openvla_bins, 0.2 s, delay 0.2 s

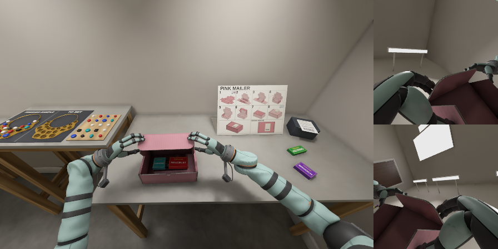R 28 74 488, -84 -4 54, -37 -70 -61, 59, tips 13 4 105, 18 76 105, 3 76 105. L -180 79 479, 79 -8 61, -37 72 59, 59, tips 12 -4 105, 18 -75 106, 3 -75 105. Base. Camera 544, 0 -78 -62

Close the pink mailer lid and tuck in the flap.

128 130 128 130 129 128 184 128 128 128 128 128 128 128 128 128 128 130 128 130 129 128 181 128 128 128 128 128 128 128 129 128 128 128 128
